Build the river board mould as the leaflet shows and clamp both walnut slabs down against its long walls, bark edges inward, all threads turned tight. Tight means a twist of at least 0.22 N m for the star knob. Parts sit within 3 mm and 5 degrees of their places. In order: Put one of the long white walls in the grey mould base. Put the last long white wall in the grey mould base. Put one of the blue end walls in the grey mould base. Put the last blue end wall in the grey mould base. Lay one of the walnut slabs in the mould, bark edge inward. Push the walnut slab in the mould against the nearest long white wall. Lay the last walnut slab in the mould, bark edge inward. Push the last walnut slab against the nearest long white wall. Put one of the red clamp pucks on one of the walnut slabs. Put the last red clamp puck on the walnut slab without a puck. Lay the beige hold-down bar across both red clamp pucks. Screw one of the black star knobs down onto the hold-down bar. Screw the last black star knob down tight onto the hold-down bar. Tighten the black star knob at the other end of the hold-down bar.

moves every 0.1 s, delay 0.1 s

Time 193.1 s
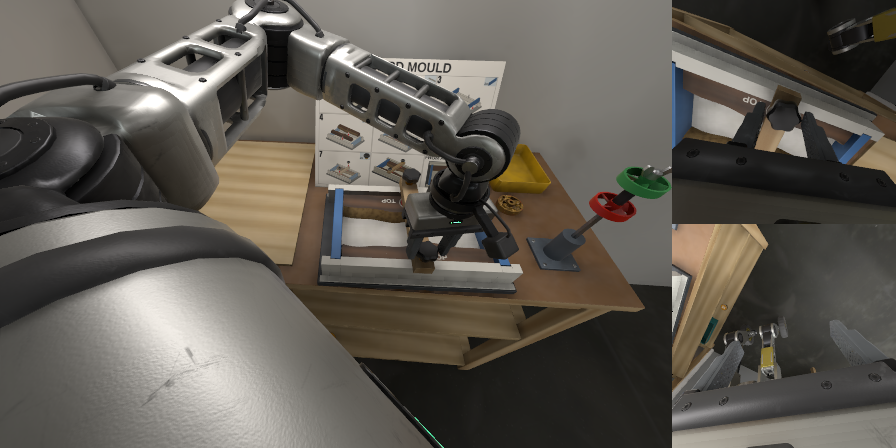C552 R612558240500600499570499429110e603488170 L543595310500600500403500477047e481528345 E545552

L500500500500440500500
L500500500500440500500e498500501
L500500500500441500500
L500500500500441500500
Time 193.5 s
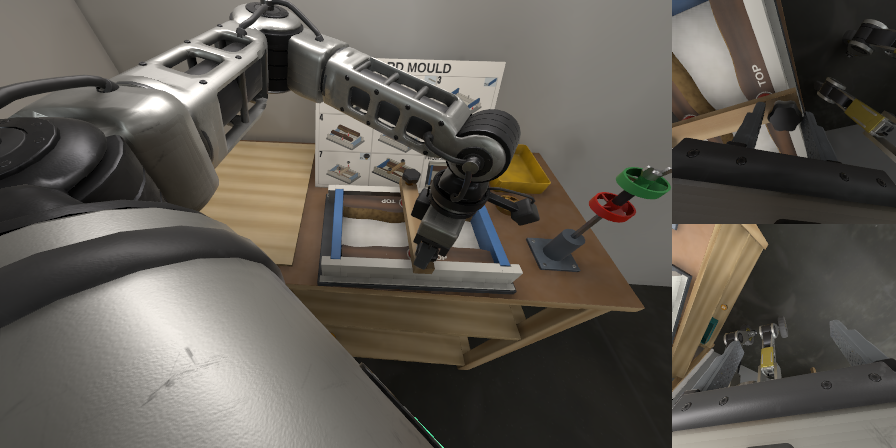C552 R612558240500600499570499429110e603488170 L543595310500600500456500410047e481529345 E545552

L500500500500440500500
L499500500500440500500
L500500500501441500500e500502500
L500500500501441500500
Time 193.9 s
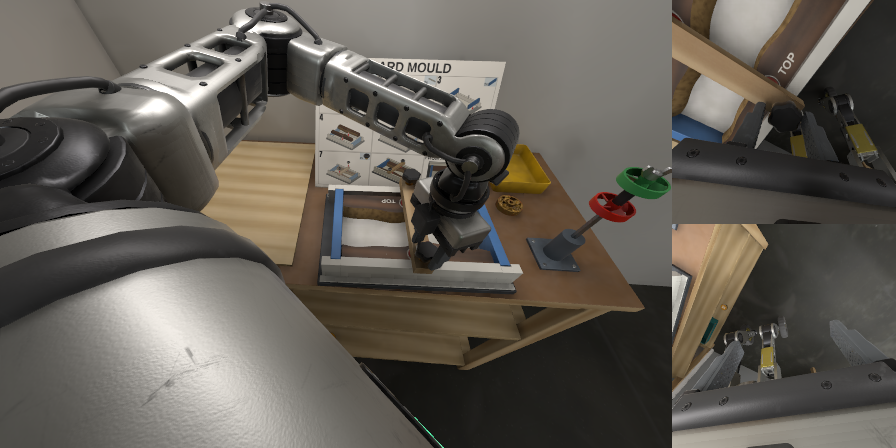C552 R612558240500600499570499429110e603488169 L542595310500600500541500409047e481530345 E545552

L500501499500441500500
L500500500500440500500e500502500
L500500500500440500500
L501500500500441500500
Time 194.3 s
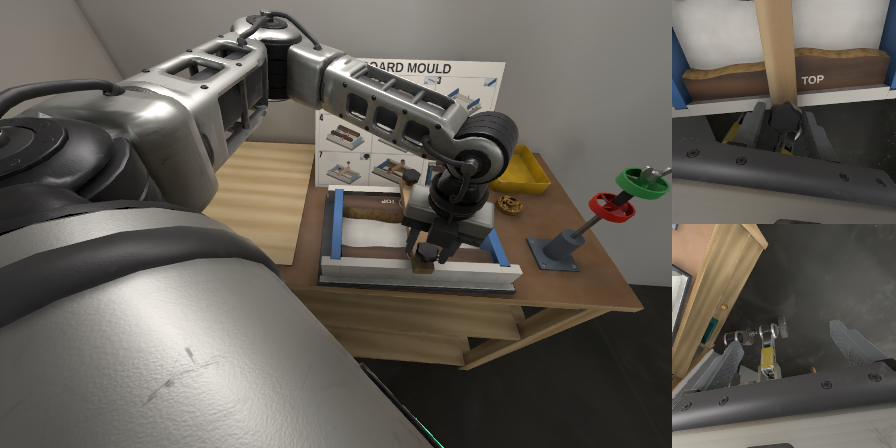C552 R612558239500600499570499429110e603488169 L543595310500600500599500485047e481532345 E545552

L500500500500441500500e499503500
L500500500500444500500
L500500500500465500500
L500500500500487500500
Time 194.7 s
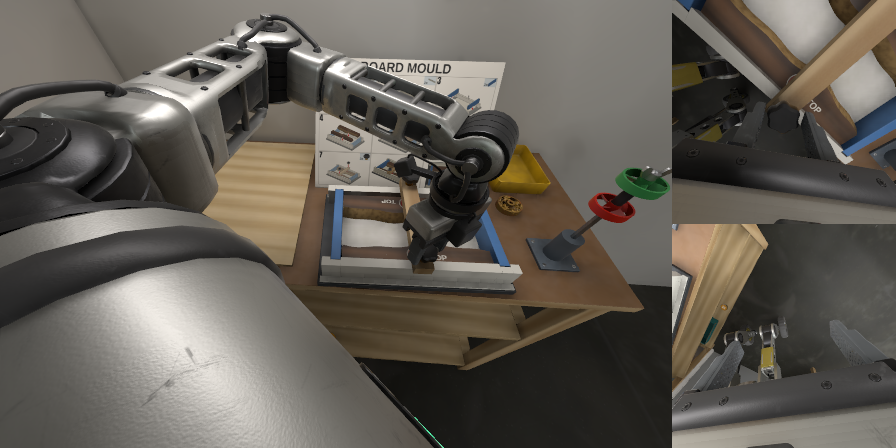C552 R612558240500600499570499429110e603488170 L543596310500600500578500562047e480533345 E545552

hold
hold
L500500500500525500460
L500500500500550500460e502494500
